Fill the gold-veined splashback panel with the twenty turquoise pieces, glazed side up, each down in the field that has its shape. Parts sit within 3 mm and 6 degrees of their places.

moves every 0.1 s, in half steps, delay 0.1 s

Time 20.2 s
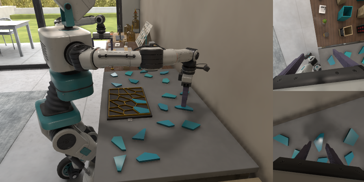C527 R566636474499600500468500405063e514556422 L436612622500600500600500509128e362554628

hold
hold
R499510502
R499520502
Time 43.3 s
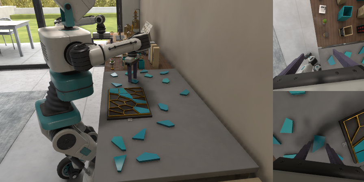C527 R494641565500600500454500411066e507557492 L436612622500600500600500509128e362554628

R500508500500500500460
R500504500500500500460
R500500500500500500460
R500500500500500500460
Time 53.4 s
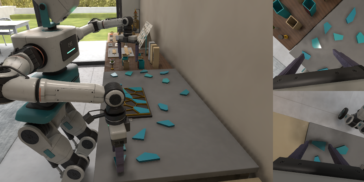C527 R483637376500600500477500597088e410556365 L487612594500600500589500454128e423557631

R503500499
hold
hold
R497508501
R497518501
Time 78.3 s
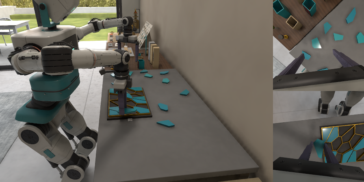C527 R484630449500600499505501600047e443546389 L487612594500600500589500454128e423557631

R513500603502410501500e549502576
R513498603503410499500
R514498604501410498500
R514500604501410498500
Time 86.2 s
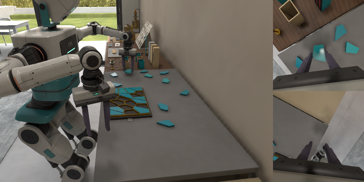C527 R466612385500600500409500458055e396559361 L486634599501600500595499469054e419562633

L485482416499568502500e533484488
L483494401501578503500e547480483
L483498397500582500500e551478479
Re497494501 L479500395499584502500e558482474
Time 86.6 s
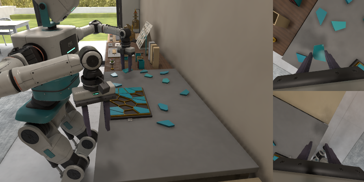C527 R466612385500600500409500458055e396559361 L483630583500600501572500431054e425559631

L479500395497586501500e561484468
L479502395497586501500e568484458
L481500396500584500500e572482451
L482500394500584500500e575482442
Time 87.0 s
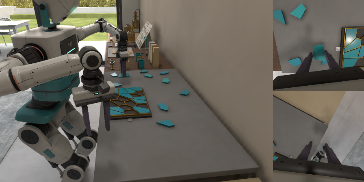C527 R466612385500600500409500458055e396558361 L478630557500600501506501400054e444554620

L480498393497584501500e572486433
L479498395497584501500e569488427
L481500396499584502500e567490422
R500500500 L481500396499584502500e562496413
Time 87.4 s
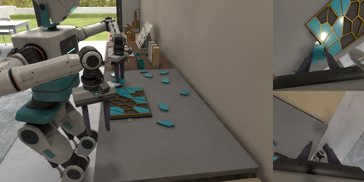C527 R466612385500600500409500458055e396558361 L473630533500600501444501417054e460551603

L481500396498584499500e554498406
L481500401498580499500e545498408
L483502410498574499500e535500414
L488510431498556499500e524508436
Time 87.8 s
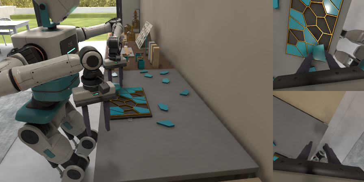C527 R466612385500600500409500458055e396558361 L469630511500600501406500467054e470550582

L493520456498536499500e515512458
L497520480497516501500
L500514496499504502500
L502506501500500500500
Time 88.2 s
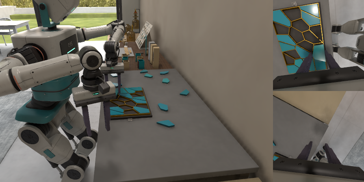C527 R466612385500600500409500458055e396558361 L467634502500600500401500490054e473553576

hold
hold
hold
L500502500
L498506499
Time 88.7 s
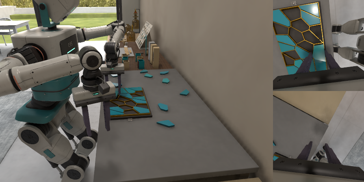C527 R466612385500600500409500458055e396558361 L468634502500600500401500490054e473553576

L498512499
L500514500
L500512500
L500510500500500500510
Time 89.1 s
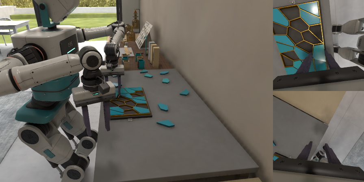C527 R466612385500600500409500458055e396558361 L467637502500600500401500490054e473555576

L500506500500500500508
hold
hold
hold
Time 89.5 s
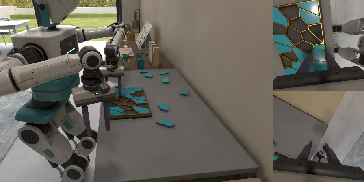C527 R466612385500600500409500458055e396558361 L467638502500600500401500490063e473555575

hold
hold
hold
L500486500
L501472503
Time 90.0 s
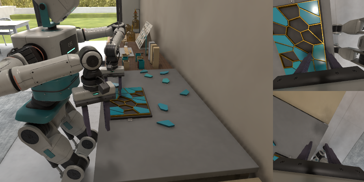C527 R466612385500600500409500458055e396558361 L467638502500600500401500490062e473554576

L502470519500494500500
L502472539500488500506
L504484567500480500500
L506496593500472500500e462494593
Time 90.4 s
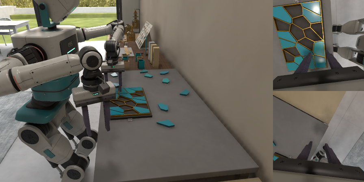C527 R466612385500600500409500458055e396558361 L468631508500600500401500483062e470552585

L506500611500468500500e446496607
L506500615502466501500
L505508613502468501500
L505518604502470501500
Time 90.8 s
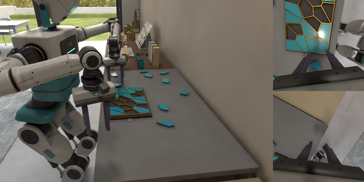C527 R466612385500600500409500458055e396558361 L469631533500600500409500459068e455553609

L503526578502478501500
L502528548502486501500
L502518523
hold
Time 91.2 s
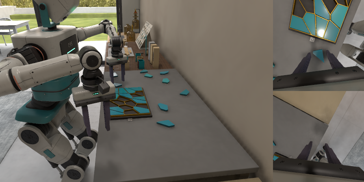C527 R466612385500600500409500458055e396558361 L470636547500600500415500447068e447557618

hold
hold
L500500500500498500500
hold
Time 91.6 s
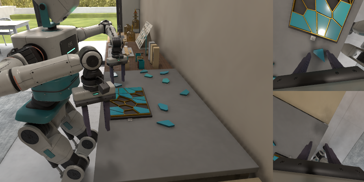C527 R466612385500600500409500458055e396558361 L470637548500600500416500446068e446557618

L501508498
L503518499
L503522499
L500520500
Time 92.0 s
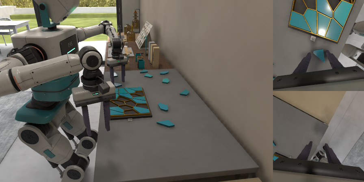C527 R466612385500600500409500458055e396558361 L470639548500600500416500445068e447558618

L500514500
L500508500500500500460
L500502500500500500460
L500500500501500498460
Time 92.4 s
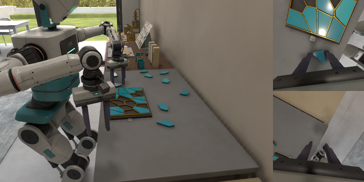C527 R466612385500600500409500458055e396558361 L470642548499600500416500445068e447559618

Le501494498
L500500500500500500460
L500500500500500500490
L500498500500500500490
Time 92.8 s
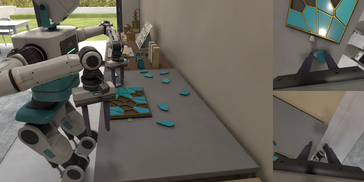C527 R466612385500600500409500458055e396558361 L470642548500600501416500446048e448559617

L500484500500500500490
L499468497
L498450481500504500500
L499442462500508500500
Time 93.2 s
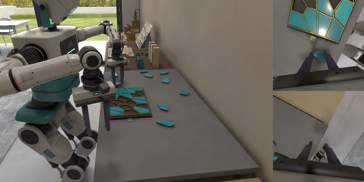C527 R466612385500600500409500458055e396558361 L470637547500600500416501446048e448556617

L501458433499512502500e549470448
L501480406499518502500e569476423
L500494390500520500500e575484401
L499500383500522500500e569490391
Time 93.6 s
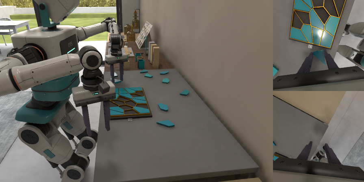C527 R466612385500600500409500458055e396558361 L470630530500600501410500456048e462551600

L500500381498522499500e557494388
L500500381498522499500e546500387
L500500381498522499500e536502386
L500500381497522501500e524502387
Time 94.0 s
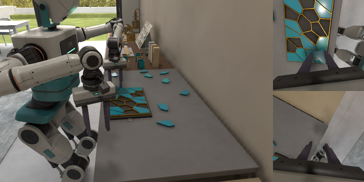C527 R466612385500600500409500458055e396558361 L470630507500600501405500469048e471550581

L500502386497522501500
L501504397496520498500
L501514424496514498500
L500524451498508499500
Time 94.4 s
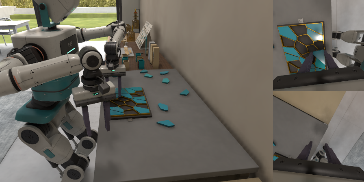C527 R466612385500600500409500458055e396558361 L469630480499600501401500487048e474553553

L503524477498504499500
L504514493
L502506501
hold
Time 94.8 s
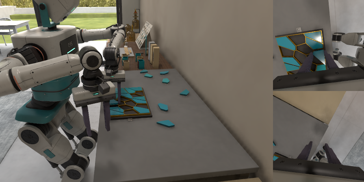C527 R466612385500600500409500458055e396558361 L470635475500600500401500489048e474555550

hold
hold
L500502500
L500506500
L500514500
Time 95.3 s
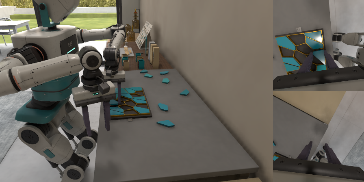C527 R466612385500600500409500458055e396558361 L470635476500600500401500489048e475555550

L500518500
L498516499
L498510499500502500510
L500504500500502500508
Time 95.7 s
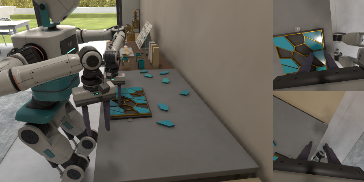C527 R466612385500600500409500458055e396558361 L470639475500600500401500490048e475557549

hold
hold
hold
hold
L500488500
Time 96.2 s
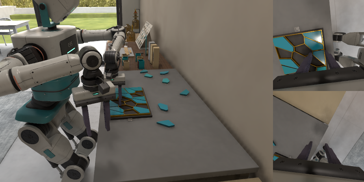C527 R466612385500600500409500458055e396558361 L470639475500600500400500490056e475557549

L501474503500498500500e498478504
L502466519500488500500
L501466541500476500523
L504478572500458500500
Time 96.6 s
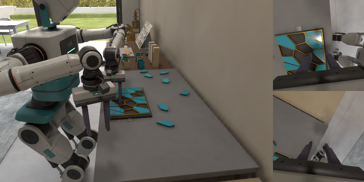C527 R466612385500600500409500458055e396558361 L470633478500600500401500484056e475553554

L505492599500442500500
L504500616502434501500e487490610
L502502624502430501500e475490615
L500500628502428501500e462490622
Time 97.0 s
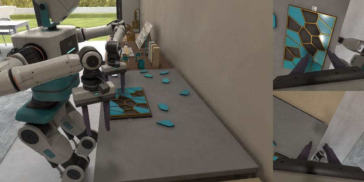C527 R466612385500600500409500458055e396558361 L471631498500600500415500448079e473551572

L498500627502428501500e451496623
L494500627502426501500e438500617
L491502628502426501500e425506617
L489500627502428501500e411512612
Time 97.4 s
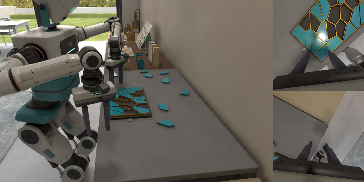C527 R466612385500600500409500458055e396558361 L470631529501600499462500407079e457550606

L487500626502428501500e400522604
L485500627502428501500e388528591
L482502628502428501500e376532580
L480502627502426501500e371536564
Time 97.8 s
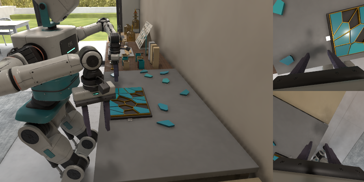C527 R466612385500600500409500458055e396557361 L467631554501600499510499400079e439554623

L478502623502428501500
L476508618502432501500
L478516610502436501500
L481526585504452502500
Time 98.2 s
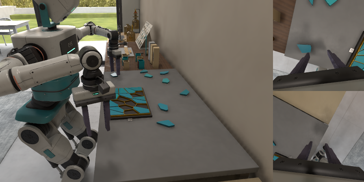C527 R466612385500600500409500458055e396558361 L462632580501600499560499420079e410564635

L487528556504470502500
L494518529502486501500
hold
hold
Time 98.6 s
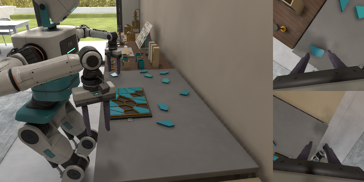C527 R466612385500600500409500458055e396558361 L459637594500600499579499439079e397569636

L500500500502500501500
hold
hold
L500510500
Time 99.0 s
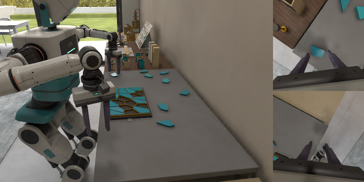C527 R466612385500600500409500458055e396558361 L459637594500600500579500439079e397568636

L502518501
L502522501
L500520500
L499514502
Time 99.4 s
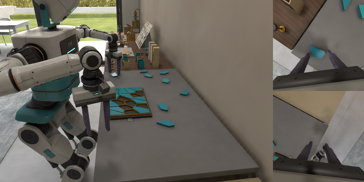C527 R466612385500600500409500458055e396558361 L460641594500600500579500439079e398568636

L500506500500500500460
L500502500500500500460
L500500500500500500460
L500500500500500500460
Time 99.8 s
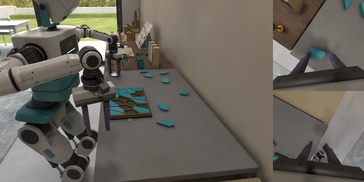C527 R466612385500600500409500458055e396558361 L460642594500600500579500439067e398568636

L500500500501500498490
L500500500501500498490
L500498500500500500490
L500484500
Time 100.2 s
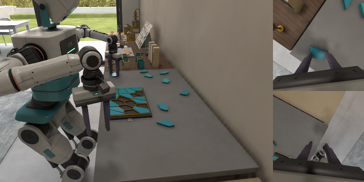C527 R466612385500600500409500458055e396558361 L459642594500600501579500439060e397568636

L502468496
L506452480500506500500
L510442458500516500500
L518458426500530500500
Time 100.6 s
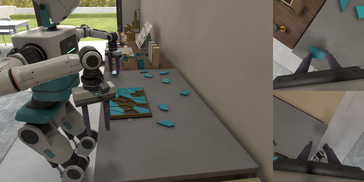C527 R466612385500600500409500458055e396558361 L460634591500600501577500436060e402567636

L525482398499540502500
L529494382499546502500e631452468
L530498374498550499500e635448452
L530500371498550499500
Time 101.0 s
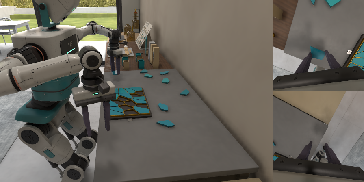C527 R466612385500600500409500458055e396558361 L466630568500600501553501415060e430556629

L531502370497550501500
L532500371497550501500
L532500371498550499500e603476395
L532500371496550498500e588482385
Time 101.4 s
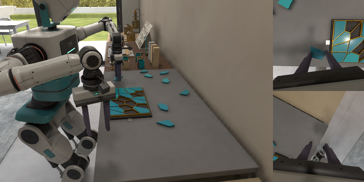C527 R466612385500600500409500458055e396558361 L472630539499600501517501401060e457550607

L532500371496550498500e573494387
L532500371498550499500e562500383
L533500369498552499500e550502375
L535500370498552499500e537508380
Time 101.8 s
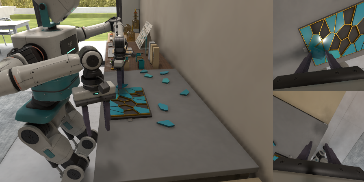C527 R466612385500600500409500458055e396558361 L479630511499600501478501402060e471549579

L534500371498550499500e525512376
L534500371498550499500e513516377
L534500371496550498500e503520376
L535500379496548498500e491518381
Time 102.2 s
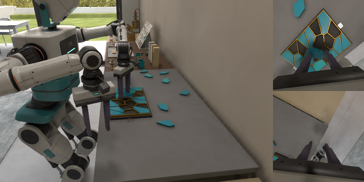C527 R466612385500600500409500458055e396558361 L485630482499600501442500418060e474553551

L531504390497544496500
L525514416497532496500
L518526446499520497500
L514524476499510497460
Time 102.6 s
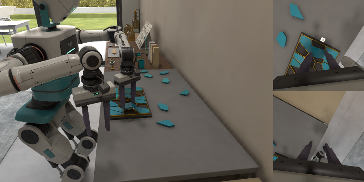C527 R466612385500600500409500458055e396558361 L490632460499600501422500438050e470558530

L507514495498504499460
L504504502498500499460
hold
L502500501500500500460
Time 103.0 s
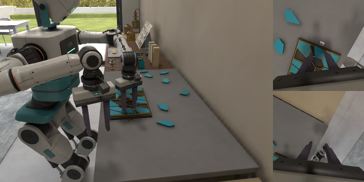C527 R466612385500600500409500458055e396558361 L491635458500600500420500440031e470559530

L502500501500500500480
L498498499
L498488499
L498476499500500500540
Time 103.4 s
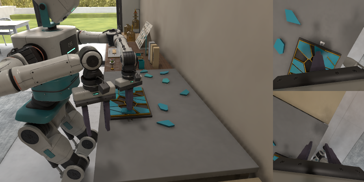C527 R466612385500600500409500458055e396558361 L491635458500600500420500440000e470559530

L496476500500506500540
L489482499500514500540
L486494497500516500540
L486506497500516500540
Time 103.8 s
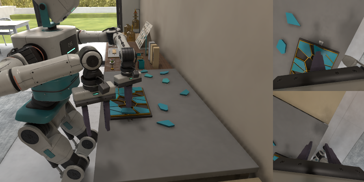C527 R466612385500600500409500458055e396558361 L490630458500600500417500444000e470557530

L490508497500510500540
L496504498500502500540
L500500500500500500538
hold
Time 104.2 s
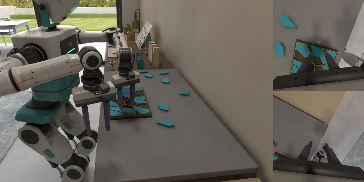C527 R466612385500600500409500458055e396558361 L488631458500600500413500451062e470557530

hold
hold
L500502500500500504500
L500506500499500506500
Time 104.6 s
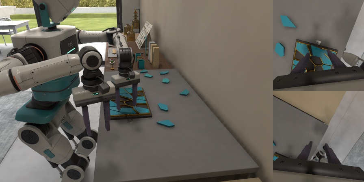C527 R466612385500600500409500458055e396558361 L488631458499600500413499451079e470557530

L500512500498498508500
L501516498499498506500
L500520500500500504500
L500520500
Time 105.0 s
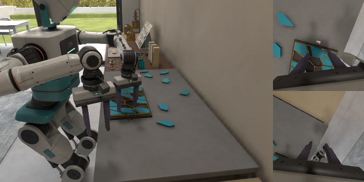C527 R466612385500600500409500458055e396558361 L488634458494600499413495450079e470561530

L500514500
L498508499
L500504500
L500502500
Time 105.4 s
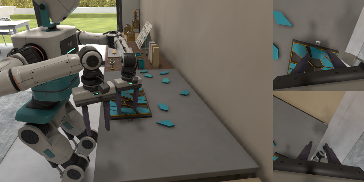C527 R466612385500600500409500458055e396558361 L488636458494600499413495450079e470562530

L500500500500500500460
L500500500500500500460
L500500500500500500460
hold
L500500500500500500460
